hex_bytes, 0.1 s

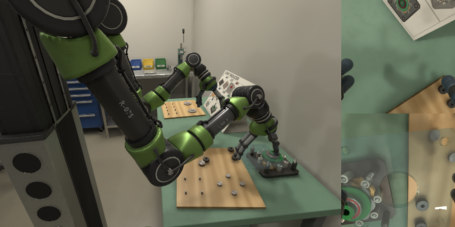R 310 418 551, -1 100 0, -100 -1 -4, 126, tips 0 -75 146, 12 75 146, -12 75 146. L 193 344 862, 17 98 5, 76 -10 -64, 111, tips 0 65 146, 12 -64 147, -12 -64 147. Base. Camera 515, -1 41 91, 100 3 0

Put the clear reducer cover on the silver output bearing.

78C7038067FC8027D111E8008008008008008008008008008008008008008008001D0800800800800800800800800800800800800
